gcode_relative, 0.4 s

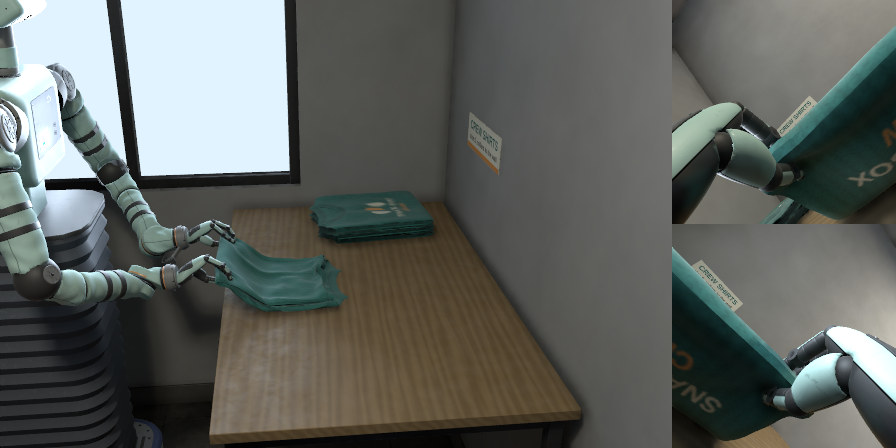R 470 -110 92, 87 -1 -50, 50 -1 87, 4, tips 13 29 105, 20 44 106, 2 45 107. L 471 102 92, 87 0 -50, -50 0 -87, 2, tips 12 -30 105, 17 -45 106, 3 -45 107. Base. Camera 584 -1639 856, 9 92 -38, 99 -10 0

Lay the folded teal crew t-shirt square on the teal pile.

T1 G91 G1 X5.0 Y0.1 Z9.6 A0.0 B0.6 C0.0 S0.0
T2 G91 G1 X5.2 Y-0.1 Z9.8 A0.0 B0.3 C0.0 S0.0
